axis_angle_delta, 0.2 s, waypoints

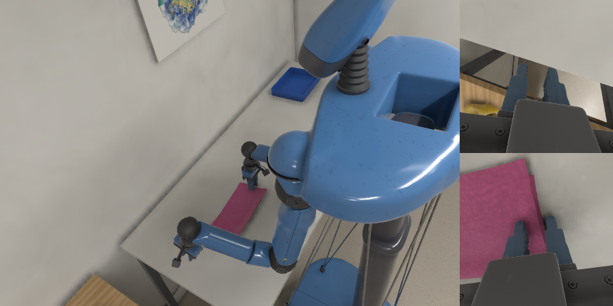R 504 -143 814, 0 9 -100, 6 -99 -9, 24. L 469 354 962, 31 0 -95, -95 0 -31, 23. Base. Camera -195 735 2086, 50 -54 -68, -82 -55 -16

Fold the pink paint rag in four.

right position: -0.1 0.9 -0.3; rotation: 0.98 0.19 0.00 1.1; gripper: 0.0
left position: 0.1 0.1 -0.1; rotation: -0.68 0.73 -0.02 0.1
base: 0.0 0.0 0.1
